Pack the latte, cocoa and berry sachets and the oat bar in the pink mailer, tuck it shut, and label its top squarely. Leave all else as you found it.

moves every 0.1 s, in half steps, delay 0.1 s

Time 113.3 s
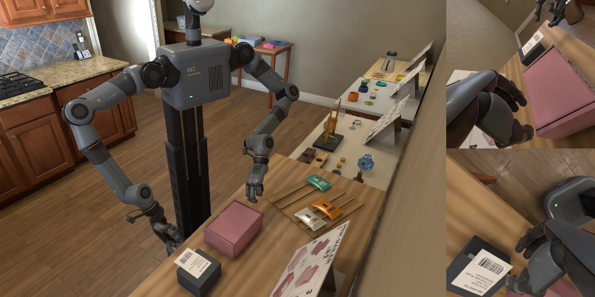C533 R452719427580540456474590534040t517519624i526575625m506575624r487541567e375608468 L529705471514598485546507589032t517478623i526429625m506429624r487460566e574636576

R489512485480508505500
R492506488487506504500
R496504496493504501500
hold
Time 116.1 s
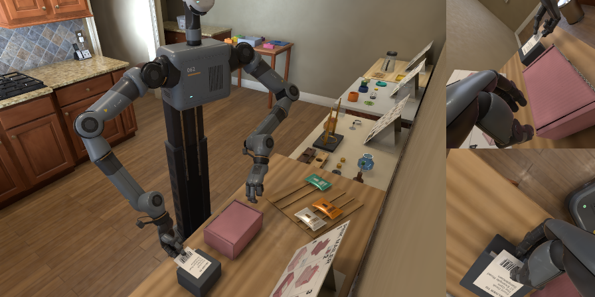C533 R459726417576534444472594520009t516532624i525562625m506553625r487541567e381619468 L529705471514598485546507589032t517478623i526429625m506429624r487460566e574636576

Ri499494500m500498500r500499500
hold
Rt500503500i500496500r500500501
Rt500499500i499494500
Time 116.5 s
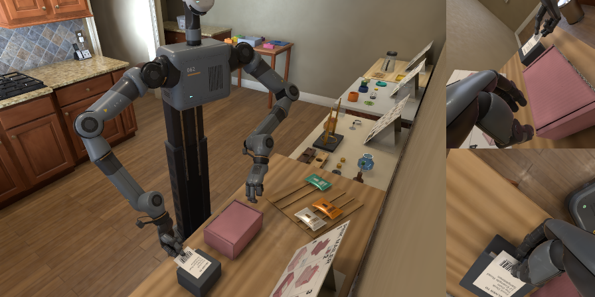C533 R459726418576534444472594520001t517537623i524557625m506552625r487540567e381619468 L529705471514598485546507589032t517478623i526429625m506429624r487460566e574636576

Rt500503499i500498499m500498499r500501499
Rr500500497
R500498500t500505499i500499499m500497499
R499492501r500500497
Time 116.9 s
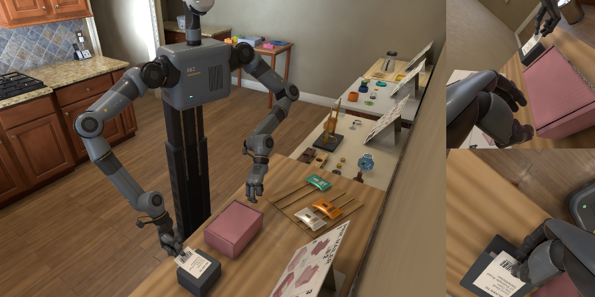C533 R459725417576534444472594520000t517537623i524553624m506552625r487540565e381619468 L529705471514598485546507589032t517478623i526429625m506429624r487460566e574636576

R497482503i500499500
R493464504m500496498r500501498
R490448507
R491436508i500498499
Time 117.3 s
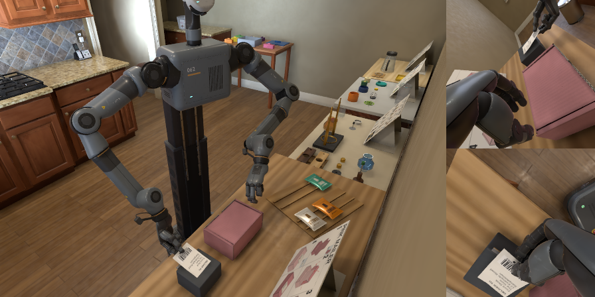C533 R458720418576534444472594520000t517538623i524554624m506551625r487541562e379615467 L529705471514598485546507589032t517478623i526429625m506429624r487460566e574637576

R492430512m500498499r500500499
R503428519
R517434530501500501500
R543456550504500504500
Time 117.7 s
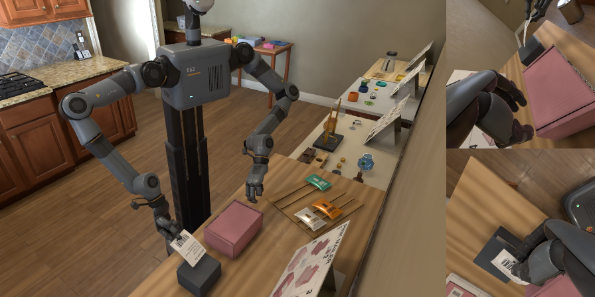C533 R457705421576534444472594520000t517538623i524553624m506551625r487541561e376601466 L528705471514598485546507589032t517478623i526429625m506429624r487460566e574636576

R565480565505500506500
R578494573505502506500
R579498574504502504500
R578500573504500504500
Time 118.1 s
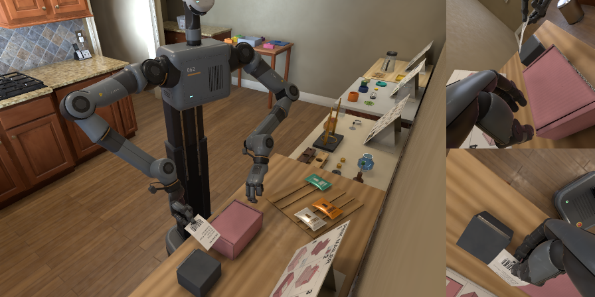C533 R471701435574539445469592524000t517538623i524553624m506551625r487541561e380598462 L529705471514598485546507589032t517478623i526429625m506429624r487460566e574637576

R576502574504500504500
R572504572503502506500
R571504571503502506500
R565506565504500504500
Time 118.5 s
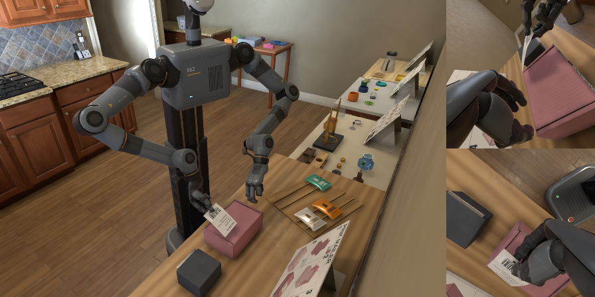C533 R487701451572543445466590526000t517538623i524553624m506551625r487541561e390609457 L528705471514598485546507589032t517478623i526429625m506429624r487460566e574637576

R558508558504500504500
R542506543503500503500
R526502528503500503500
R512500513
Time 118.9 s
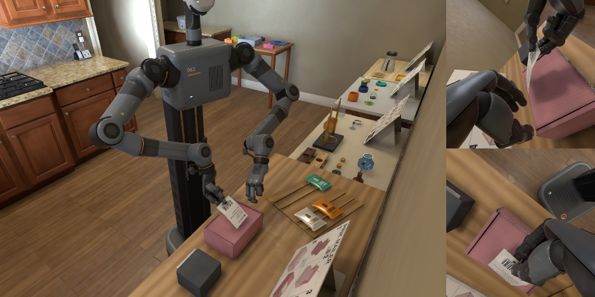C533 R497703462571546446463589528000t517538623i524553624m506551625r487541561e401620455 L529705471514598485546507589032t517478623i526429625m506429624r487460566e574637576

hold
hold
hold
R500500500
R501504499499500501500 L497500497
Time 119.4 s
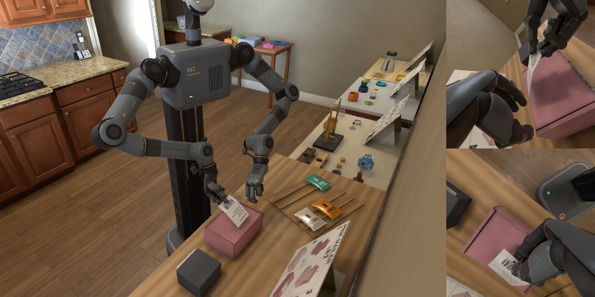C533 R498703463570547447463588529000t517538623i524553624m506551625r487541561e403621455 L529705471514598485546507589032t517478623i526429625m506429624r487460566e574636576

R503508500494500503500 L492502491
R507518499490500507500 L482506484
R511530498484498512500 L473510473
R511536500484498512500 L465512465
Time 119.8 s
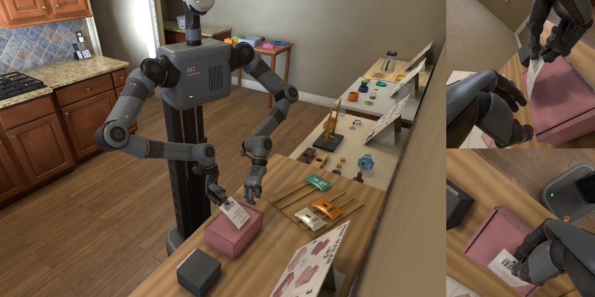C533 R499706462569547444459588524000t517538623i524553624m506551625r487541561e405623455 L526706469514598485546507589032t517478623i526429625m506429624r487460566e573638574

R500540506491498508500 L462514459
R490540507497500503500 L459514459e469516452
R487536509 L458514460
R487530509 L462516462
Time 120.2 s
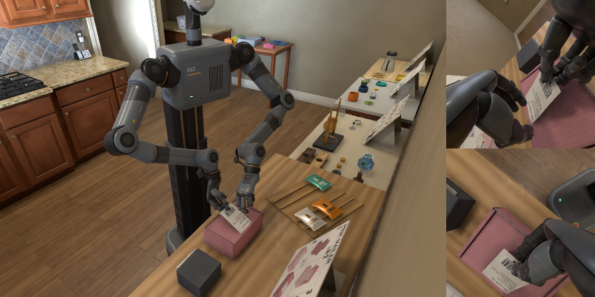C533 R499714463567546442455587518000t517538623i524553624m506551625r487541561e410629457 L518709460514598485546506589032t517478623i526429625m506429624r487460566e567642565

R493520507 L470524470
R497510503 L481528479
L491530490500500500500
L496530498
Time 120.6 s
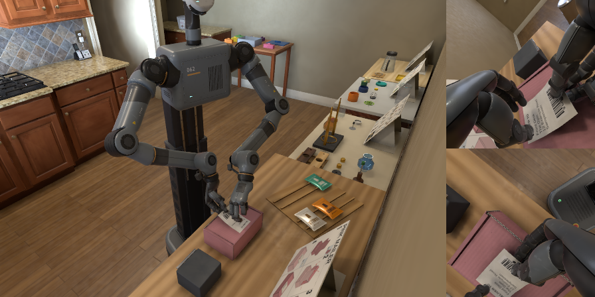C533 R498718464567546442455588518000t517538623i524553624m506551625r487541561e410631458 L512714454515598486546506589032t517478623i526429625m506429624r487460566e560645558

L499528501
Rt501504499m500499500 L500522503
L500514500
L500508500
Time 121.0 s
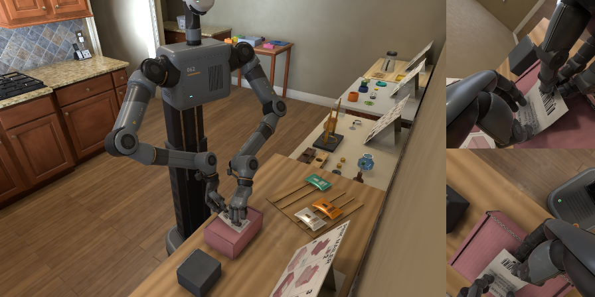C533 R498718464567546442455588518000t517538623i524553624m506551625r487541561e410631458 L512720454515598486546506589032t517478623i526429625m506429624r487460566e557647558

hold
hold
L500504500
L500506500t500500501
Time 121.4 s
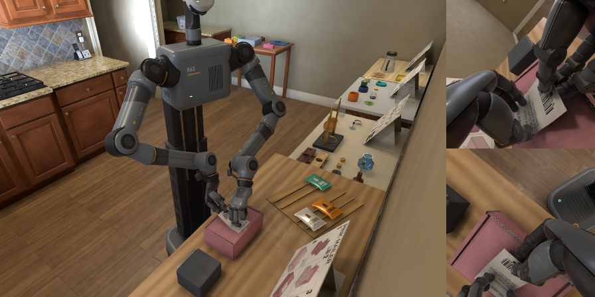C533 R498718464567546442455588518000t517538623i524553624m506551625r487541561e410631458 L512720454515598485546506589032t517477623i526429625m506429624r487460566e556648558

hold
Lt501500501
hold
hold
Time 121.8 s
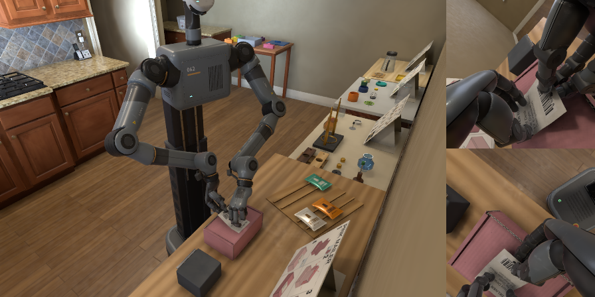C533 R498718464567546442455588518000t517538623i524553624m506551625r487541561e410631458 L512720454515598486546506589032t516477624i526429625m506429624r487460566e556648557

Rt501502500i500499500 L503504500t502501500
Rt499500500i500499500m500499500
Rt500499500i500501500m500501500 Lt502501500
R501498499t500498500i500502500m500502500 Lt502501500
R503496500t500498500i500503500m500503500
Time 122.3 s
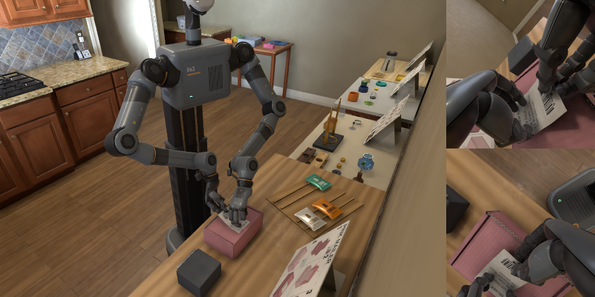C533 R498718464567546442455588518000t517538624i524553624m506552626r487541561e410631458 L512720454515598486546506589032t516477624i526429625m506429624r487460566e556647557

R503496500t500497500i500504500m500503500
R501496499t500492499i501511500m500512499r500500502
R503494497t500494500i501512500m500510499r500499504
Ri501511500r500499504
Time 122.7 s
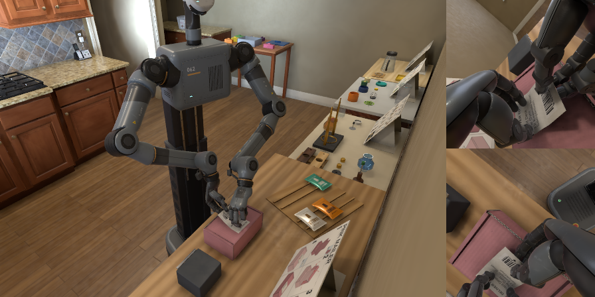C533 R498717464567546442455588518007t517534624i525558624m506556625r487541561e410631458 L512720454515598486546506589032t517477623i526429625m506429624r487460566e556647557

R500498500i501507500r500500503
Rr500500502
Ri500498501m500502501 L500502500
Ri500495501
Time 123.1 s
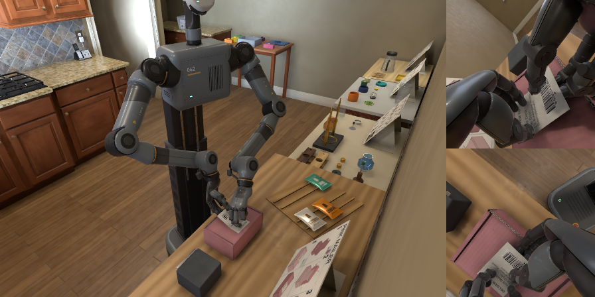C533 R499716464567546442455588518020t517530624i526570624m506563624r487540566e410631458 L512720454515598486546506589032t517477623i526429625m506429624r487460566e556648557

hold
Ri500497500
Ri500498499m500503500 Lt500501501
hold
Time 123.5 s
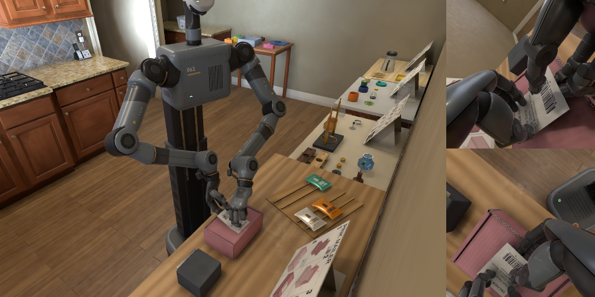C533 R498716464567546442455588518018t517530624i525565625m506563625r487540566e410631458 L512720454515598486546506589032t517477623i526429625m506429624r487460566e556648557

Ri500499499
Ri500499500
R497500503
R496500504
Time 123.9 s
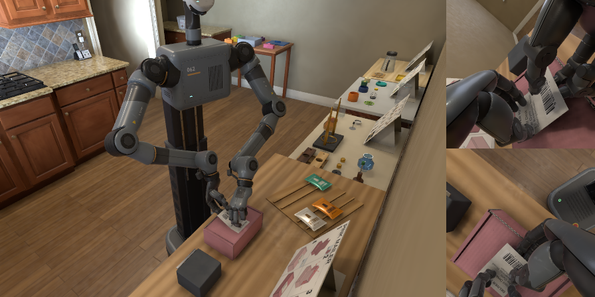C533 R498716464567546442455587518018t517530624i525564624m506564624r487540566e410631458 L512720454515598486546506589032t517477624i526429625m506429624r487460566e556648557

R491498508m500502501
R487496512 Lt500501499
R481494515
R481490515 Lt499502499
